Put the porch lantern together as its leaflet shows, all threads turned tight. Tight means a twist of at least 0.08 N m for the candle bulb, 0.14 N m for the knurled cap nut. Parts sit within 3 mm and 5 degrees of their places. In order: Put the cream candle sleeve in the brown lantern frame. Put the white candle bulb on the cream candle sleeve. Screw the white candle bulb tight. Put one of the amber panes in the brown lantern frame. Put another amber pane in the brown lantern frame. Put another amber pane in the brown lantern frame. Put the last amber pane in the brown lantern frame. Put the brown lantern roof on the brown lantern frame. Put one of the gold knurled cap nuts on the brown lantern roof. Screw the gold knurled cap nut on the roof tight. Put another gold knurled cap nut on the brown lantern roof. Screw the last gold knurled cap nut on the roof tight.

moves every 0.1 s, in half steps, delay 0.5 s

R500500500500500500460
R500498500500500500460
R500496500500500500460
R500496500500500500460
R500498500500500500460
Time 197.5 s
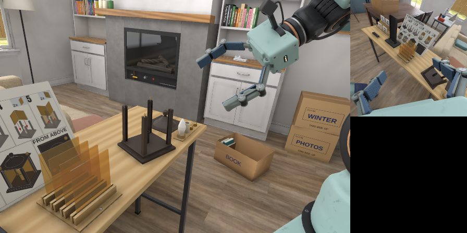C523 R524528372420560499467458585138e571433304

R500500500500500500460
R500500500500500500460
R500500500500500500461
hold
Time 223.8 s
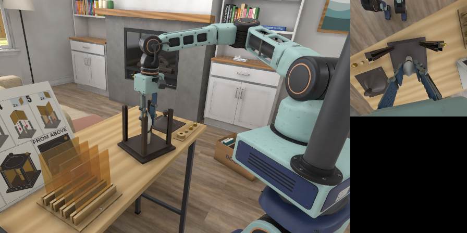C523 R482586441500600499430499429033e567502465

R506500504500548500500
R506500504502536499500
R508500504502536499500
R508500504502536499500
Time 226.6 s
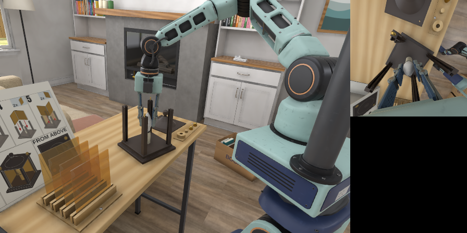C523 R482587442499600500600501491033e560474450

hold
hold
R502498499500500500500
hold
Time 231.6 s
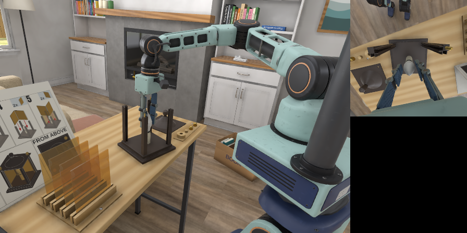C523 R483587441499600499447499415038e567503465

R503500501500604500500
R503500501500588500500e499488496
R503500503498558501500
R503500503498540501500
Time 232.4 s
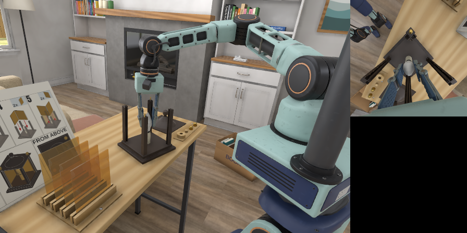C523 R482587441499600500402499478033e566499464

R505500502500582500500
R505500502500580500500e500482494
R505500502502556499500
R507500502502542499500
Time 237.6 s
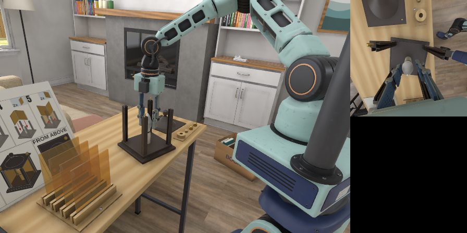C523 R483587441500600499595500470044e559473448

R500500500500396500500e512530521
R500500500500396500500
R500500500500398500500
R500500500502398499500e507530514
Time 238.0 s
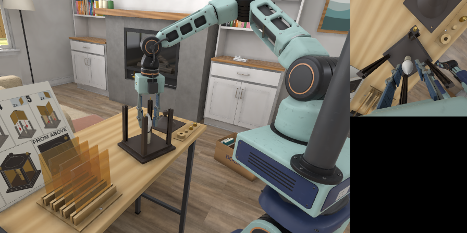C523 R483587441500600500588500548044e561479454

R498500501502396499500
R500502500500398500500
R500500500500398500500
R500500500500396500500e504526511
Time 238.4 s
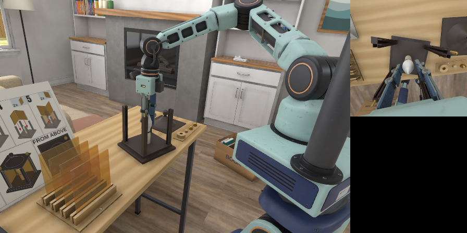C523 R483587441500600499528501596044e564486458

R500500500500396500500
R500502500500396500500e503526509
R500500500502396499500
R498500501502396499500e500522506
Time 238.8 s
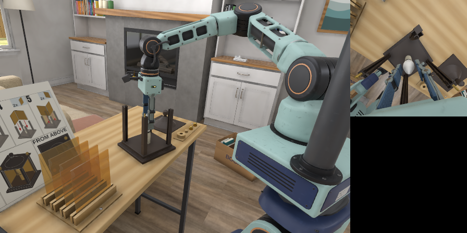C523 R483587441500600499451500587044e565491461

R500500500502398499500
R500500500500398500500e500524506
R499500498499398498500
R500502500502402499500
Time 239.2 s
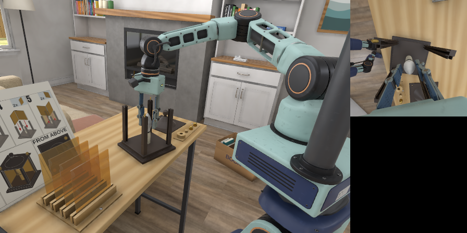C523 R483587441499600499404500527044e567497463

R500500500502436499500
R500500500500476500500
hold
R500500500500500500485
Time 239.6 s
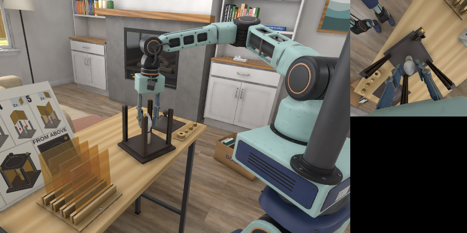C523 R483587441499600499414499450044e567502465

hold
hold
hold
R500500500500506500500
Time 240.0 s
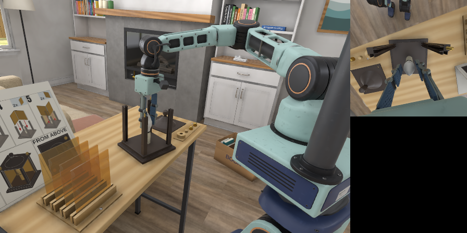C523 R483587441499600499447499415044e567503465

R500500500500540500500e500500500
R503500501500582500500
R503500501500602500500
R503500501498604501500e499486496
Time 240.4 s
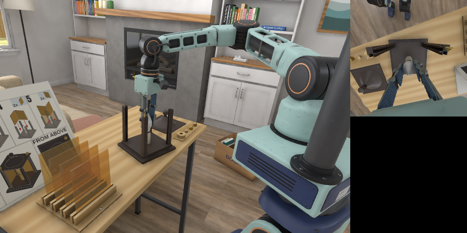C523 R482587441499600499447499415033e567503465

R503500501498602501500
R503500501498604501500
R503500503500606500500
R505500502500606500500e500480494
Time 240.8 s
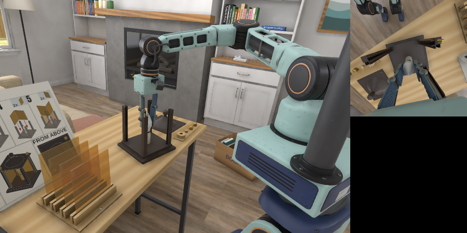C523 R482587441499600499424499435033e567502465

R505500502500604500500
R507500502500604500500
R507500502500606500500
R507500502502604499500e496476489
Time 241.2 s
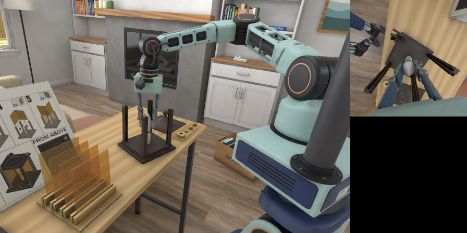C523 R482587441500600499400500509033e566498463

R506500500501604497500
R508500499499604498500
R508500499499604498500
R508500499499604498500e493474486
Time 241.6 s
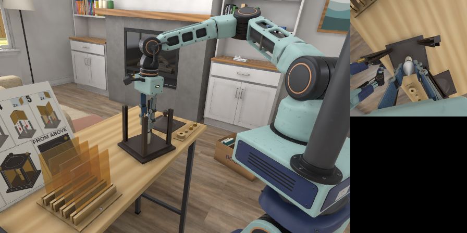C523 R482587441499600499437500578033e565493462

R508500499497604499500
R508500497497604499500
R508500497497606499500
R508500497497604499500
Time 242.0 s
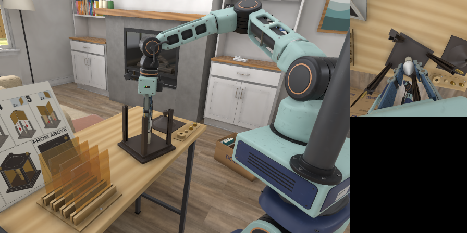C523 R482588441498600499512501599033e564488459

R508500497497604499500e491474480
R507500495497604499500e491476480
R507500495499604498500e487474477
R507500495499604498500
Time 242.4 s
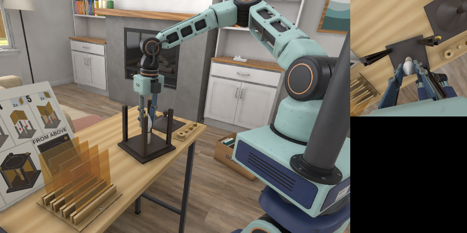C523 R482588442499600500579501561033e562481455

R505500496499604498500
R505500496499600498500
R505500496499564498500
R506500498500524500500
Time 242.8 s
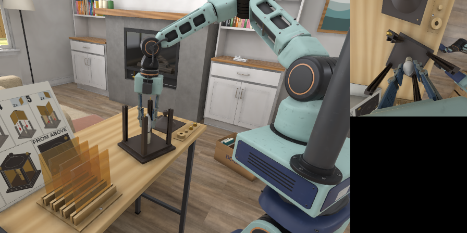C523 R482588442499600499599501486033e560475451

hold
hold
R500500500500500500500
hold
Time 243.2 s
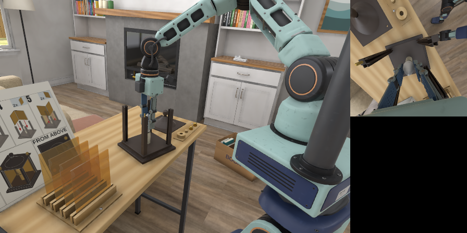C523 R482588442499600500560500420033e556469445

hold
hold
R502500499500500500511
hold
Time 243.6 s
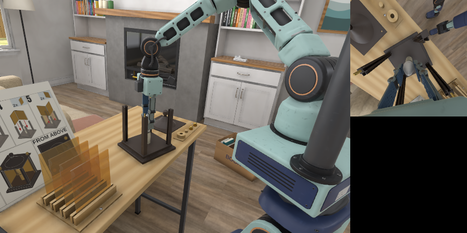C523 R482588442499600500551500414033e556468444

hold
hold
R498500501500498500500
R500500500499466498500
R503500497499424498500
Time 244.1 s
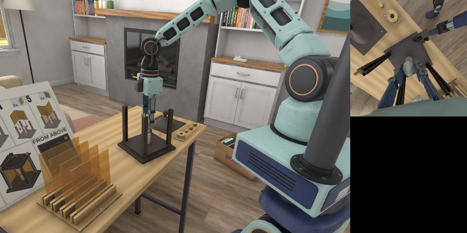C523 R482588442499600500551500414035e556468444

R502500499500402500500
R500500500500396500500e517530530
R500500500500394500500
R500500500500394500500
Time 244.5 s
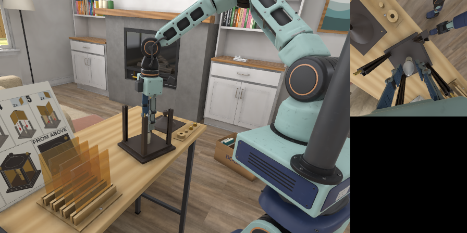C523 R482588442499600500554500416044e556468444

R500500500502396499500
R498502501502396499500e511530524
R499502498500394500500
R500500500500396500500
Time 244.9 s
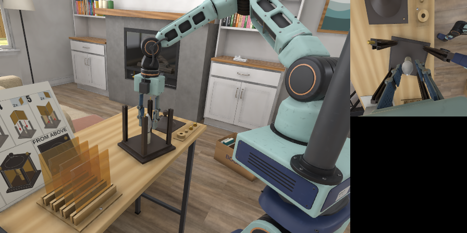C523 R483588441500600499597500475044e559473449

R500500500500396500500e511530519
R500500500500394500500
R500500500500394500500
R499500498502396499500e506530515
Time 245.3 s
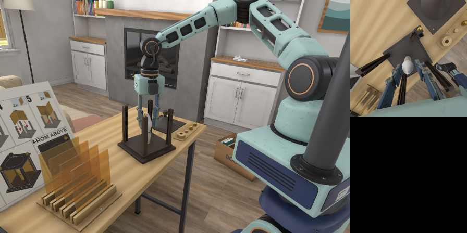C523 R482588441500600499585501553044e562480454

R498500501502396499500
R501502502500394500500
R500502500500396500500
R499500498500396500500e504526511
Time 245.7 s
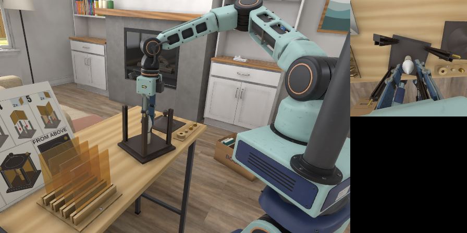C523 R483588441499600499520501598044e564486458

R500500500502396499500
R501500502502394499500e503526509
R500500500502394499500
R498500501500394500500
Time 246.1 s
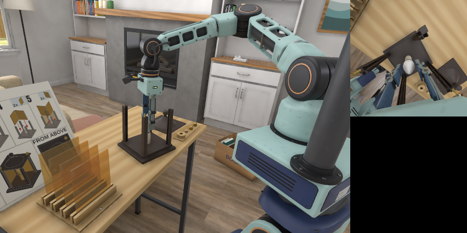C523 R483588441499600499443500582044e565492461

R500500500499396498500e502520506
R500500500501396497500
R500500500502396499500e502522506
R499500498500396500500
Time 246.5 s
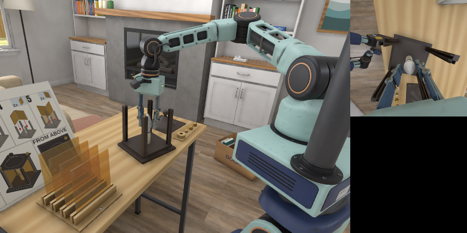C523 R483588441499600499401499516044e566497463

R500502500500426500500
R500500500500470500500
hold
R500500500500500500485
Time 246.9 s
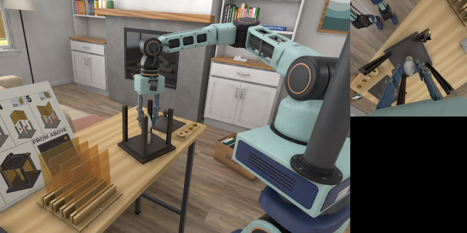C523 R483588441500600499420499440044e567501465

hold
hold
hold
R500500500502502499500
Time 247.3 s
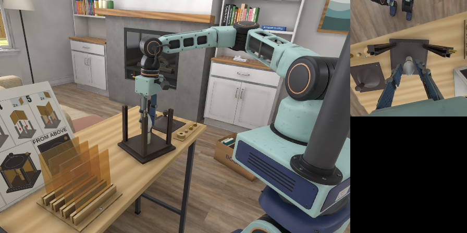C523 R483588441499600499453499412044e567504465

R500500500500530500500
R501500502500570500500e499492498
R501500502500592500500
R501500502500598500500
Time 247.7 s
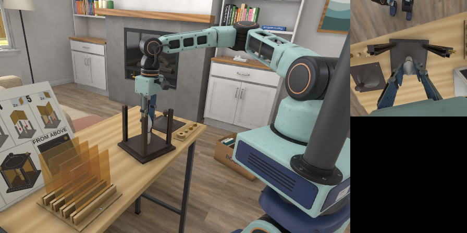C523 R483588441499600499453499412033e567504465

R501500502500598500500e499486496
R503500503500598500500
R503500503500598500500
R503500503500598500500
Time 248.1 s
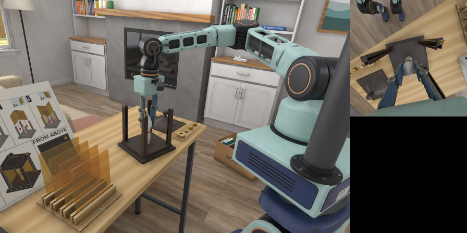C523 R482588441499600499426499433033e567503465

R505500502500580500500e503486497
R505500502501552502500
R505500502500538500500
R507500502500534500500
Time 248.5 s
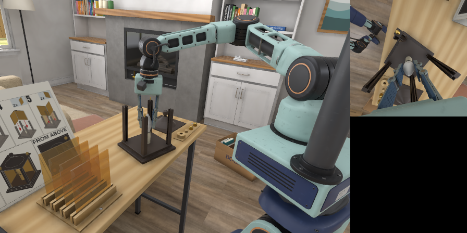C523 R482588441500600499400500501033e566500464

R507500502500532500500
R507500502500534500500
R507500502501554497500
R507500502501580497500e498486494
